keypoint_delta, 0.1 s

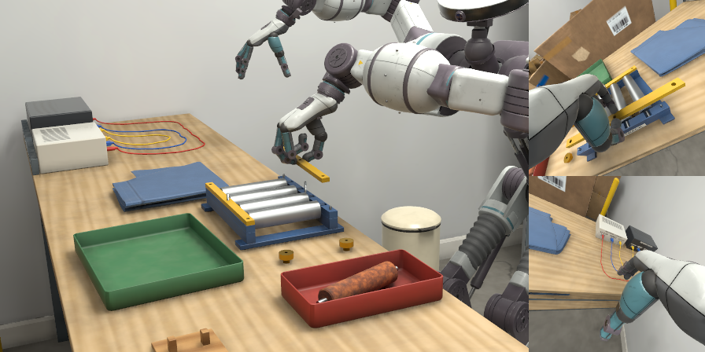R -16 339 2267, 0 100 0, -100 0 10, 119, tips 21 -14 152, 30 130 154, 6 130 155. L 63 462 1631, 0 100 0, 93 0 36, 4, tips 24 -40 133, 27 -73 136, 8 -56 79. Base. Camera 575, -1 29 96, 100 4 0

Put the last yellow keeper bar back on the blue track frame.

R500500500500500501500500501t500500500 L507507478497500497505500500t501494498i501506497m500501501 B500500500
